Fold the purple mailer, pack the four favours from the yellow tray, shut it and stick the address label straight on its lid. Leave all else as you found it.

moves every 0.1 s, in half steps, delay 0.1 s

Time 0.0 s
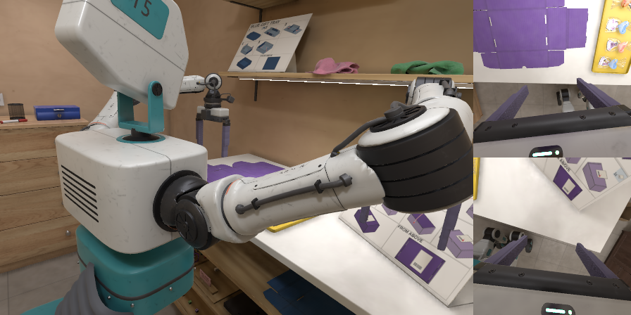C515 R584567376500600500574500432128e542513315 L480567518500600500574500433128e406511506

hold
R500496500 L500496500
R500488500e500488500 L500488500e500488500
R500478500e500476500 L500476500e500476500
R500466500e500466500 L500466500e500466500
R500458500e500460500 L500458500e500460500
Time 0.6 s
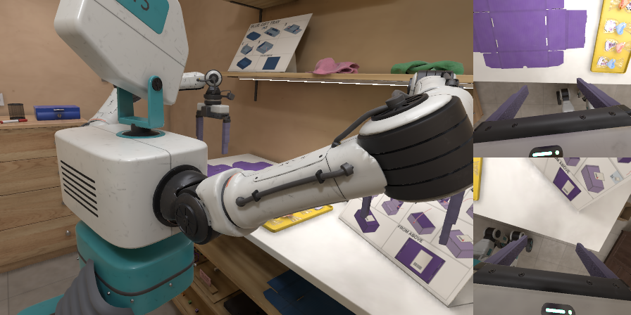C515 R584564376500600500574500432128e542511315 L480563518500600500574500433128e406509506

R500448500e498454502 L500448500e502454498
R500452500e498456502 L500452500e500458498
R500460500e500460500 L500460500e500462500
R500462500e500460500 L500462500e500462500
R500462500e500462500 L500464500e500460500
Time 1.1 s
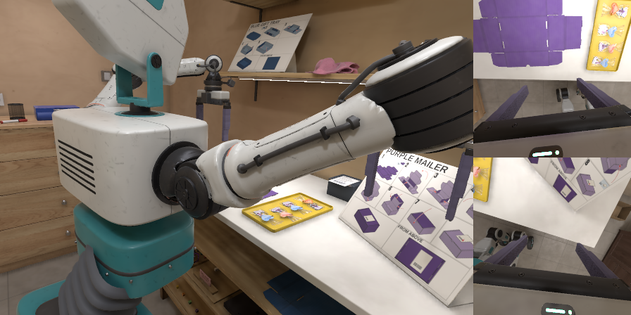C515 R584551376500600500574500432128e542499315 L480551518500600500574500432128e407497505

R500460500e500462500 L500462500e500460500
R500462500e500462500 L500462500e500462500
R500464500e500462500 L500464500e500464502
R500462500e500462500 L500462500e500462500
R500462500e500462500 L500462500e500460500
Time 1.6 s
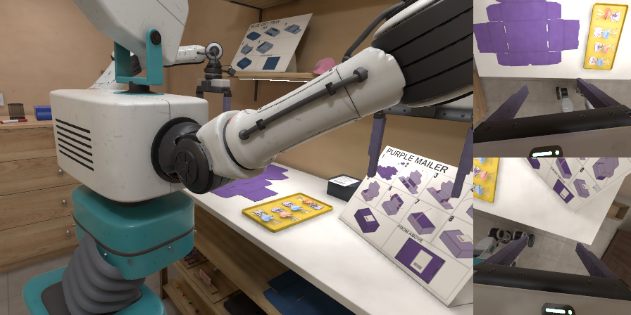C515 R584541376500600500574500432128e541489315 L480540518500600500574500433128e407487505

R500462500e500462500 L500462500e500460500
R500462500e500462500 L500462500e500462500
R500462500e500462500 L500462500e500462500
R500462500e500462500 L500462500e500462500
R500462500e500462500 L500462500e500462500
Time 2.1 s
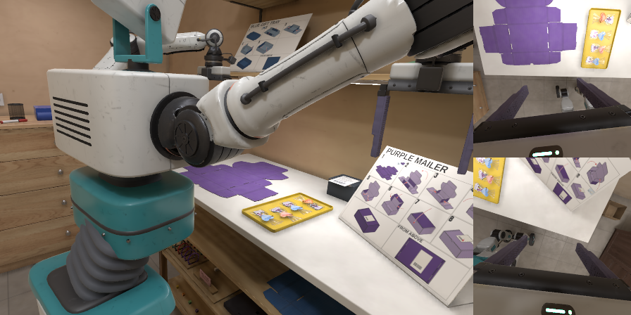C515 R584530376500600500574500432128e541478315 L480530518500600500574500433128e407476505

R500464500e500462500 L500464500e500462502
R500466500e502462498 L500464500e500462502
R500472500e502464496 L500472500e498462502
R500482500e502476498 L500482500e498474502
R500492500
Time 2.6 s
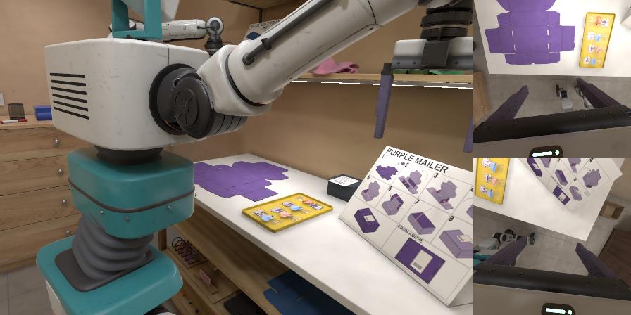C515 R584521376500600500574500432128e542468315 L480521518500600500574500433128e406466506

hold
hold
hold
hold
L502500498
L504502494496496498500
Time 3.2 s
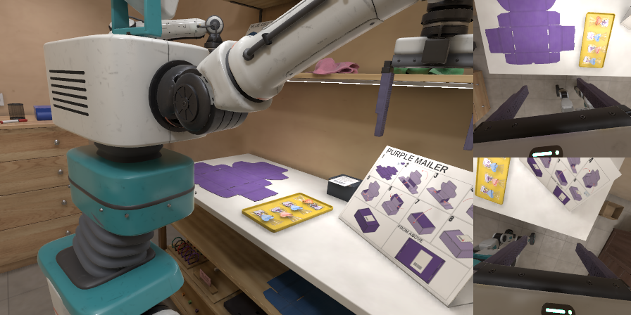C515 R584521376500600500574500432128e542467315 L480520518500600500574500433128e406465506

L506506486492492494500
L510508480488488492500
L514510472484484490500
L518510464478480488500
L521510458474476486500
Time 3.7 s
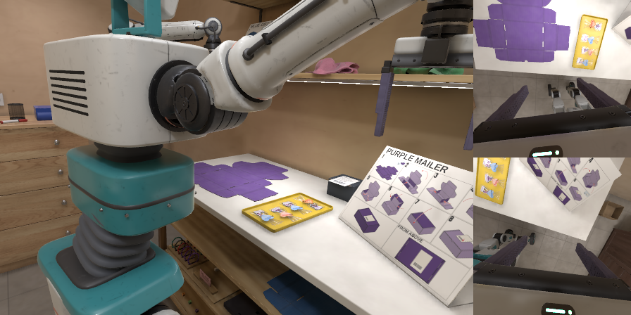C515 R584521376500600500574500432128e542467315 L482522513506599492579490440128e405467507

L523506452470472486500
L525500446464468486500
L527492442458464485500
L527482440452460485500
R500500500 L527474440444456489500
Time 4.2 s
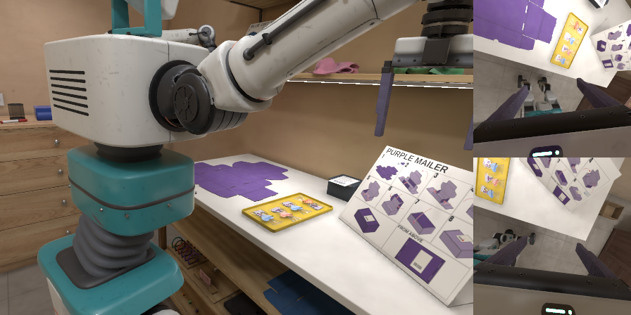C515 R584521376500600500574500432128e542467315 L488523499525591467589465471128e398473510

L527462440438452491500
L525450446432448495500
L523438454426448499500
L520428466418448503500
L516420480412448509500
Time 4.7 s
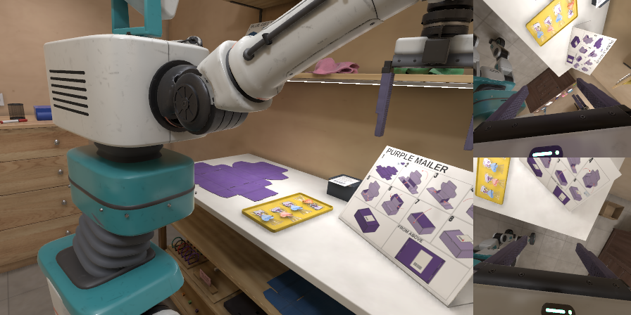C515 R584521376500600500574500432128e542467315 L495511484553559439585463537128e387482513

L512412494404450513500
L510406510398452515500
L512402526390456517500
L516402540384460521500
L521406552378466523500
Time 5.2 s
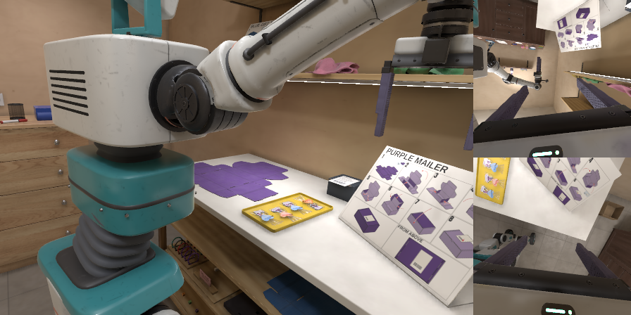C515 R584521376500600500574500432128e542467315 L499487485579508439556532577128e373492511

L527418560376472523500
L535438566376476525500
L541462568378478527500
L547490567382478531500
L549516559390478535500
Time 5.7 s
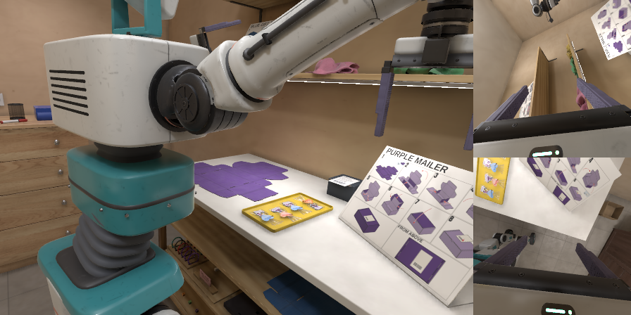C515 R584521376500600500574500432128e542467315 L507468501594477475524597503128e370494510

L547538545398478537500
L542560528406478539500e534480508
L532580510411476543500e536480508
L518594494415476547500e536478506
L502602478421476549500e536476504
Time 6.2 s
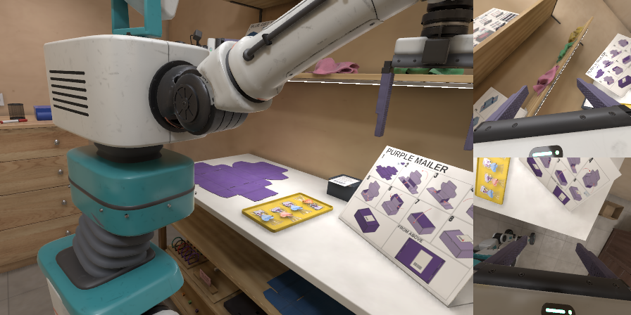C515 R584521376500600500574500432128e542467315 L519481511600506507502562422128e378488512

L484608462427474553500e534474502
L467606456433472555500
L449596455443472553500
L436582463451470551500
L428566475459470550500e522488500
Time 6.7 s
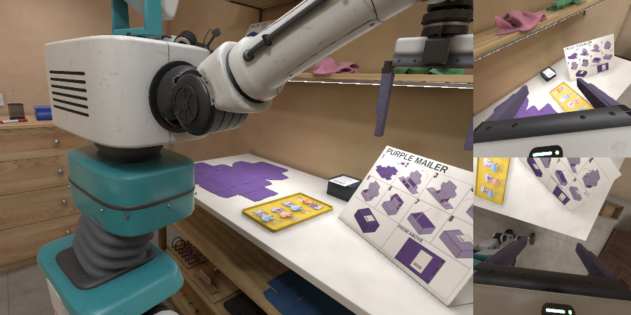C515 R584521376500600500574500432128e542467315 L513508502581558509510502401128e386482512

L422552485467470548500e518496502
L420540493473468544500e514498502
L420528497480470540500e512500502
L422520499482472538500e510500502
L424514497484474536500e508500502
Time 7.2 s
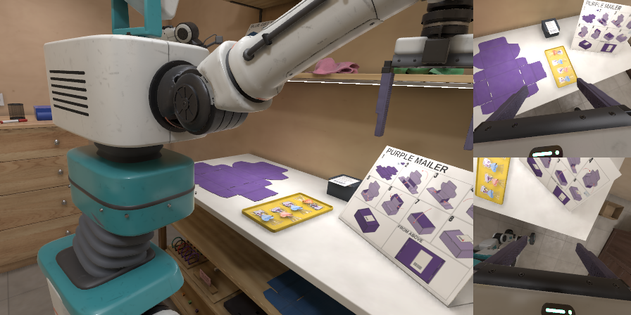C515 R584521376500600500574500432128e542467315 L492521497548588507543483411128e390481513

L428508497488478532500e508504502
L434502497490480530500e508502502
L438498497492482528500e508498500
L444496497494484524500e506500500
L450496497496488522500e504504502
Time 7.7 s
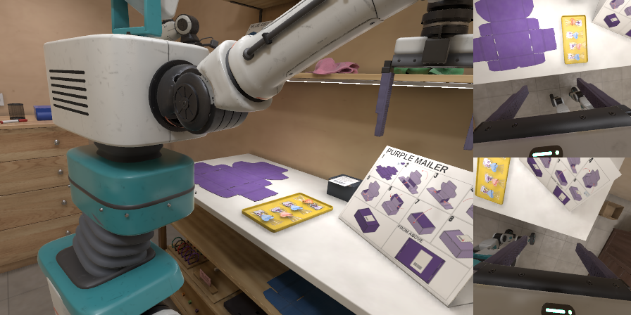C515 R584521376500600500574500432128e542467315 L473523496519598502565489424128e391481513

L456494497496490520500e506502502
L464494498498492516500e504498500
L472494500498492512500e502500500
L478496500498494510500e504500500
L486498500e504500500
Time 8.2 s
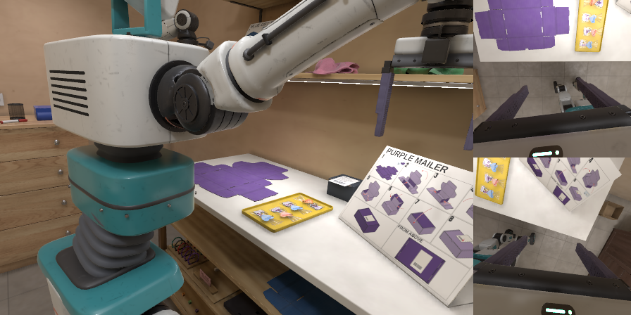C515 R584521376500600500574500432128e542467315 L461521495503600500573498431128e392482513

L494500500500500504500
L498500500
hold
hold
hold
R500500498502502500500
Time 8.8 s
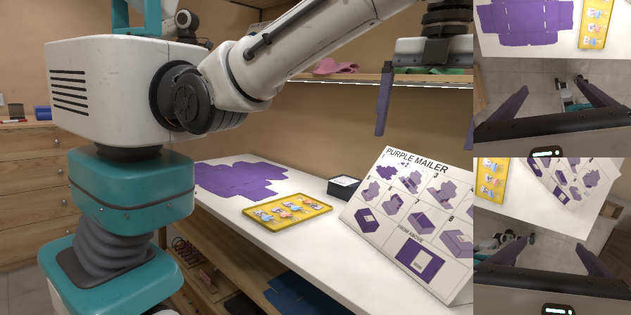C515 R584521376500600500574500432128e542467315 L459521495500600500573500432128e392482513

R498502498504504502500
R498506496504506504500
R496508494506508504500
R494510494510512506500
R492514494512514508500
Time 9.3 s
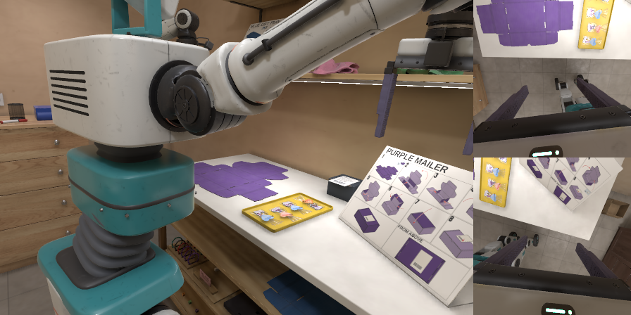C515 R583522375498600505570505429128e542469313 L459521495500600500573500432128e392482513

R490516498514514510500
R488518502514514512500e500536480
R486520508516514514500
R484522516516514516500
R480524524518514518500e512556488
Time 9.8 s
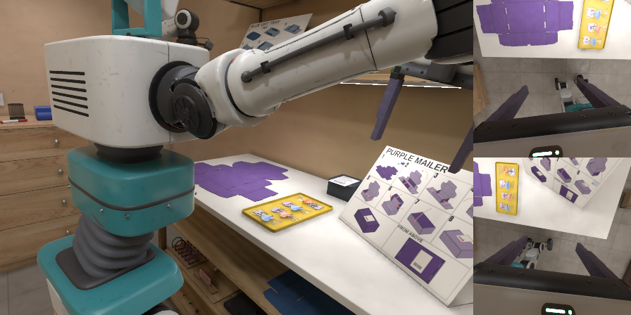C515 R580527376488597520558523422128e542480306 L459521495500600500573500432128e392482513

R474522532518512520500e516566492
R472520542518508520500e520564502
R467516552516506522500e526566512
R461512560514504522500e530562520 L500500500
R457506567514500522500e532556530
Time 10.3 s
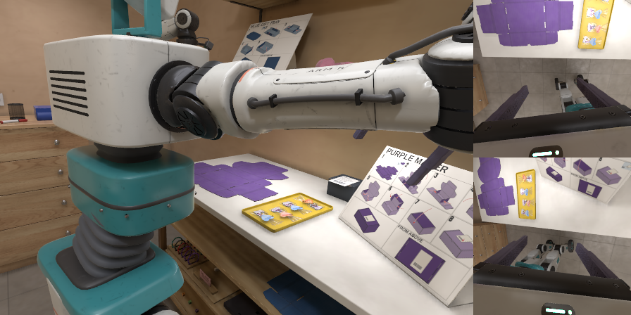C515 R572532387472589537544546423128e547497306 L459521495500600500573500432128e392482513

R453498571512496520500e534550540 Le498500500
R449492573508492516500e537544548
R445486573504488514500e537528554
R441484569500486510500e537514562
R441478565498486506500e533508562
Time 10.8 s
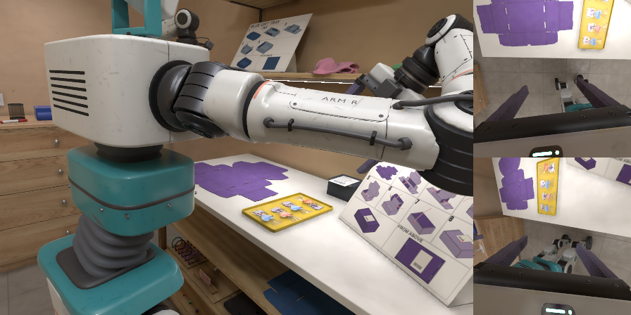C515 R558531406456580540540557429128e556509318 L459521495500600500573500432128e392482513

R439474561496486504500e531500566
R439472555494484500500e529486570
R439474549492484496500e525474568
R440474541492486492500e519468562
R444476533490488488500e513462562
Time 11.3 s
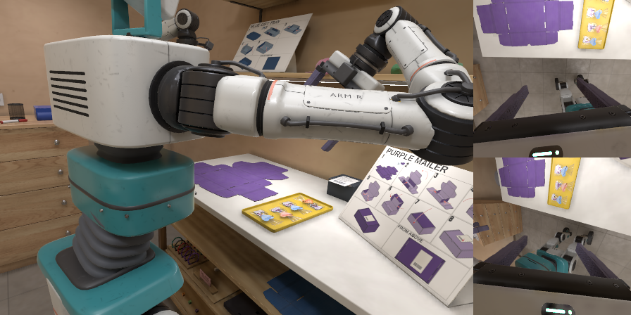C515 R542524422451583528551552432128e565507337 L459521495500600500573500432128e392482513

R450480527488490486500e509456558
R456482521488492486500e503452552
R460482518490494484500e499450544
R466484512490496484500e496450540
R480492504490496480500e492448530
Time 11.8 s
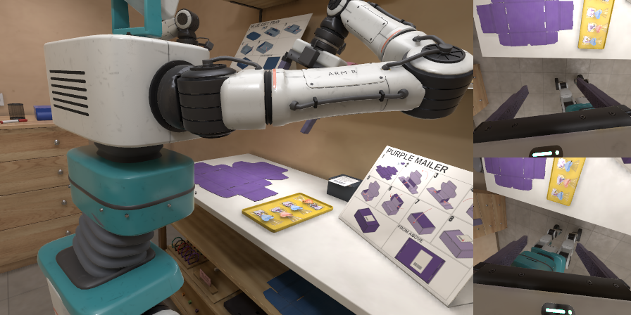C515 R529518428463592514563536431128e567495353 L459521495500600500573500432128e392482513

R516510486488496470500e492460514
R544518475488494462500e492468500
R552514471490494464500e492472494
R544508475492496470500e494480492
R534504480492498478500e496484494
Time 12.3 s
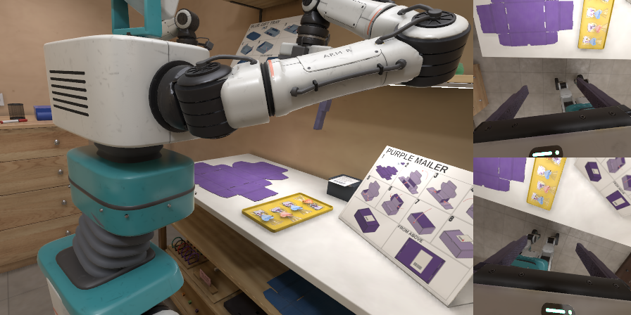C515 R536521423490599503572509432128e565484356 L459521495500600500573500432128e392482513

R522502488494498486500
R512500494498498492500
R504500498
hold
hold
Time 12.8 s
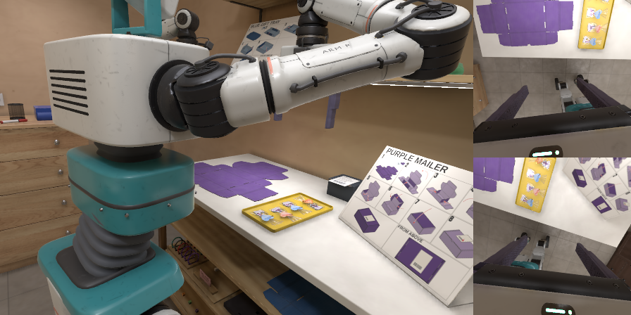C515 R540521421500600500574500433128e564482355 L459521495500600500573500432128e392481513

hold
B500500503
B500500510
B500500519
B500500528
R498500502 L498500500 B500500537
B500500545
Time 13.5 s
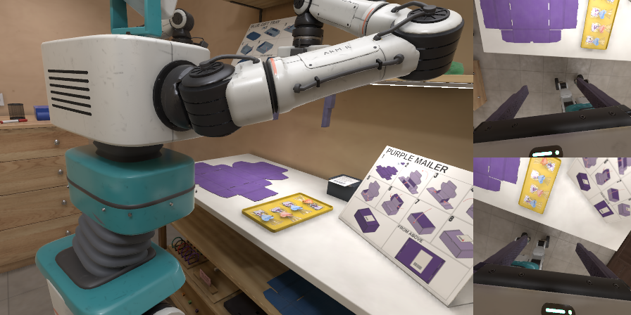C515 R539521426500600500577500436128e566482362 L454521496500600500577500436128e386481511

L498500500 B500500553
B500500560
L498500500500498500500 B500500565
B500500570
R500500502 B500500574
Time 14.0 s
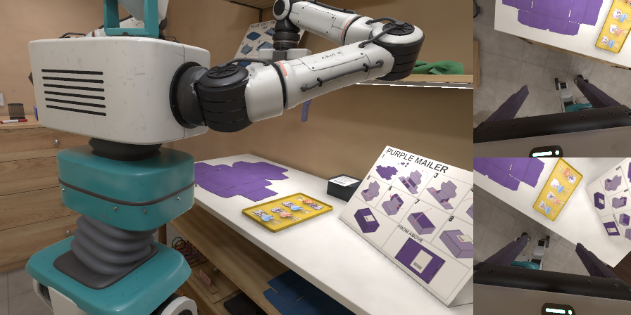C515 R529521447500600500589500454128e569482389 L431521497500600500589500454128e361481497

B500500578
B500500580
B500500581
B500500581
B500500580
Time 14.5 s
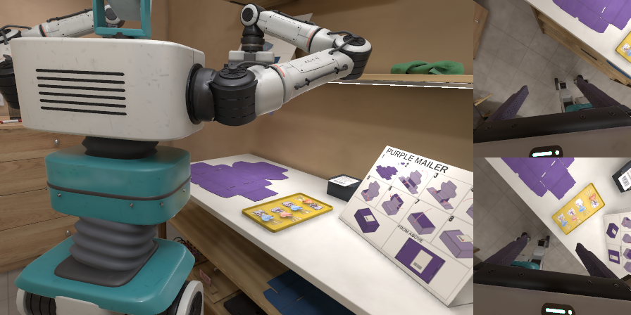C515 R508521471500600500598500482128e563482428 L400521491500600500598500482128e333482470

B500500578
B500500575
B500500571
B500500565
B500500559
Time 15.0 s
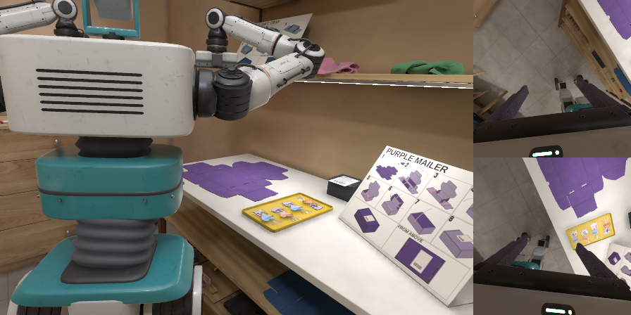C515 R481521488500600500599500511128e547482463 L372521476500600500599500512128e314482437

B500500553
B500500546
R502500498 B500500538
B500500529
L502500502 B500500520
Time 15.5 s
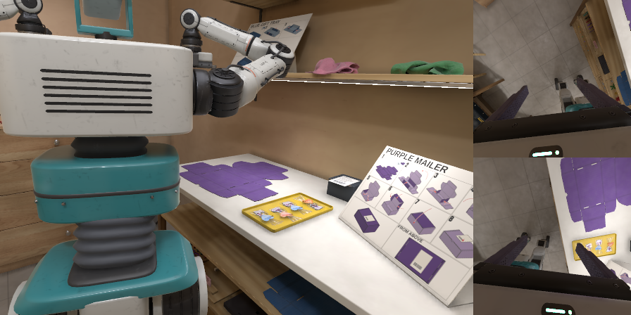C515 R462521495500600500595500530128e531482482 L357521461500600500595500530128e308482412

B500500511
R502500500 L502500502500502500500 B502500504
B509500500
B520500499
L498502504 B532500500
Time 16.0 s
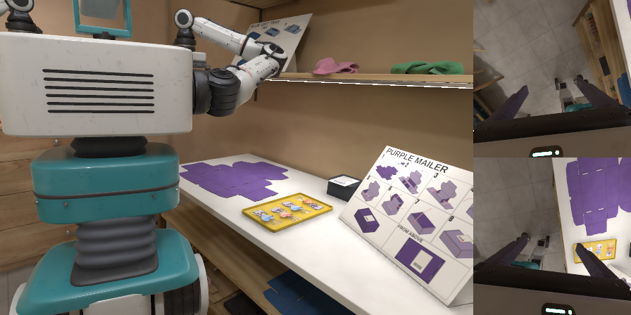C515 R458521496500600500594500534128e527482487 L354521459500600500594500533128e307481409

B542500501
B550500501
B557500500
B562500500
B565500500
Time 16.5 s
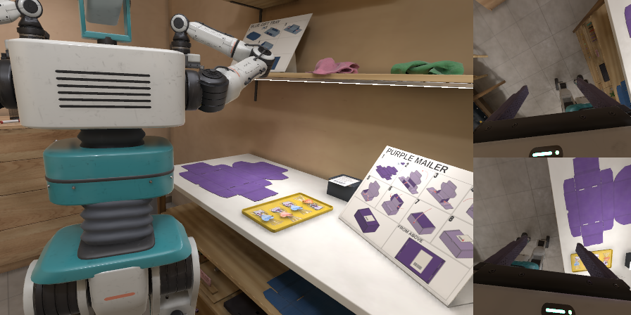C515 R450521519500600500594500534128e519482509 L346521482500600500594500533128e299482431

B566500500
B565500500
B562500500
B557500500
B551500500
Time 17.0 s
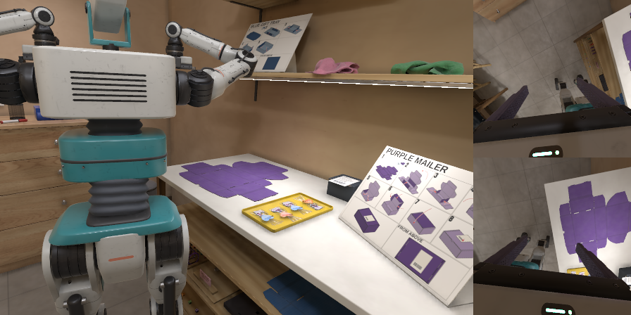C515 R438521553500600500594500534128e507482543 L334521516500600500594500533128e287482464

B543500500
B533500500
B522500500
B511500500
B503500498
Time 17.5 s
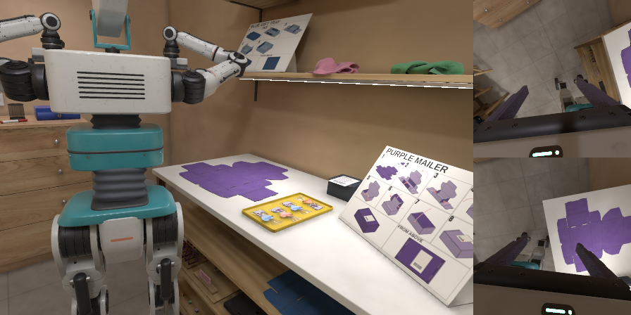C515 R430521573500600500594500534128e500482563 L327521536500600500594500533128e279482485

B499500492
B499500483
B500500473
B501500464
R502500502 L502500502 B501500456
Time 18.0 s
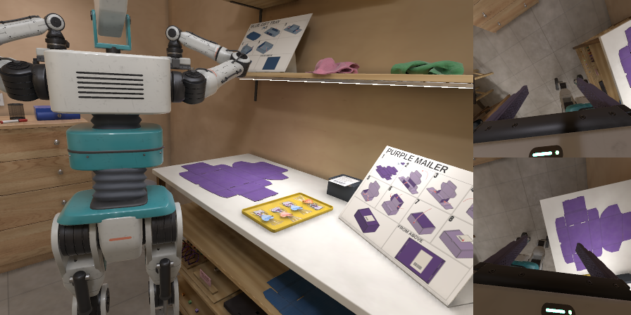C515 R435521572500600500596500529128e504482559 L330521540500600500596500529128e280482491

R502500500 B500500449
B500500443
B500500437
B500500432
R502500500 B500500427
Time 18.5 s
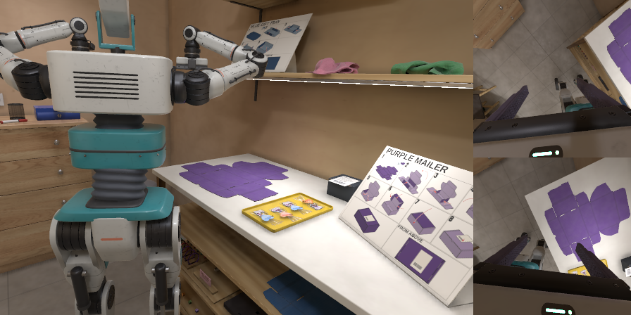C515 R456521565500600500600500509128e521482538 L346521555500600500600500509128e288481517

L502500500 B500500423
B500500421
B500500419
B500500419
B500500419
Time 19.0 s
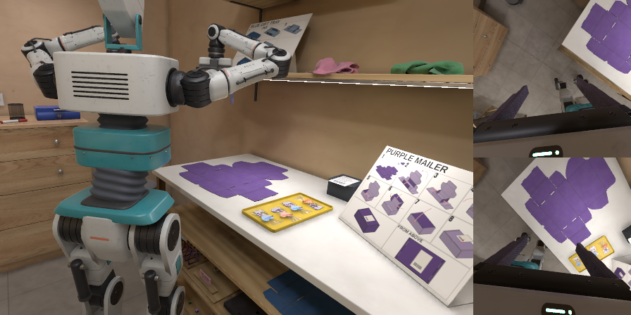C515 R482521547500600500598500480128e537482503 L375521570500600500598500480128e308481550

B500500421
B500500423
B500500427
B500500431
B500500436
